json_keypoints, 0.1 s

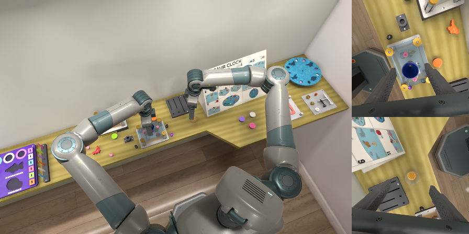R 592 -155 987, -1 0 -100, -83 56 0, 100. L 596 96 972, 0 0 -100, 97 -25 0, 74. Base. Camera 61 143 2041, 44 -16 -88, -40 -92 -3
{"right": {"points": [593.1, -154.7, 1107.2, 642.1, -188.6, 986.9, 542.8, -120.7, 987.4]}, "left": {"points": [595.4, 95.7, 1092.4, 641.4, 84.0, 972.4, 550.0, 107.6, 972.3]}, "base": [0.0, 0.0, 0.000]}

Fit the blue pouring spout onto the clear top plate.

{"right": {"points": [592.8, -155.0, 1107.3, 641.8, -188.9, 987.0, 542.6, -121.0, 987.5]}, "left": {"points": [620.0, 119.6, 1120.5, 666.0, 108.0, 1000.6, 574.6, 131.7, 1000.4]}}
